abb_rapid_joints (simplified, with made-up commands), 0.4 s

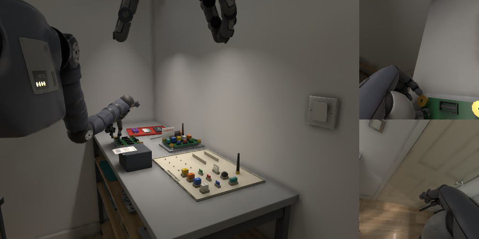R joints 118 73 -77 131 91 -95 58, 400 -270 454, 0 0 -100, 100 0 0, 96, tips 15 -12 123, 21 106 124, 4 106 125, -13 107 122, -28 104 102. L joints -4 24 63 88 -23 -102 77, 125 707 45, 0 0 -100, 85 -53 0, 15, tips 15 -26 124, 15 -68 125, 6 -43 74, -10 -40 66, -21 -39 59. Torso joints 819. Base. Camera 390 -574 414, 6 97 -21, 100 -6 0
T_ROB_R: MoveAbsJ [118.3,73.3,-77.0,131.4,91.3,-95.2,57.9], v10, fine, tool0;
T_ROB_R: g_MoveTo 96.0;
T_ROB_R: Set_thumb [15.0,-12.1,123.1];
T_ROB_R: Set_index [21.1,105.6,124.2];
T_ROB_R: Set_middle [4.0,106.3,125.3];
T_ROB_R: Set_ring [-12.5,106.7,121.6];
T_ROB_R: Set_little [-28.1,104.4,102.2];
T_ROB_L: MoveAbsJ [-3.7,23.8,63.1,88.4,-23.4,-102.5,77.3], v10, fine, tool0;
T_ROB_L: g_MoveTo 15.1;
T_ROB_L: Set_thumb [14.9,-25.7,124.5];
T_ROB_L: Set_index [15.3,-68.3,125.4];
T_ROB_L: Set_middle [6.3,-43.3,73.8];
T_ROB_L: Set_ring [-9.9,-40.2,66.1];
T_ROB_L: Set_little [-21.4,-38.5,59.1];
Set_torso [818.9];
Set_base [0.0,0.0,0.0];

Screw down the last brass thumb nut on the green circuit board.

T_ROB_L: MoveAbsJ [-3.7,23.8,63.0,88.3,-23.3,-102.5,77.2], v10, fine, tool0;
T_ROB_L: g_MoveTo 0.0;
T_ROB_L: Set_thumb [15.9,-41.3,121.4];
T_ROB_L: Set_index [17.3,-51.5,122.5];
T_ROB_L: Set_middle [6.3,-43.5,71.5];
T_ROB_L: Set_ring [-10.3,-40.2,63.2];
T_ROB_L: Set_little [-20.6,-39.3,57.1];
Set_base [0.0,0.1,0.0];
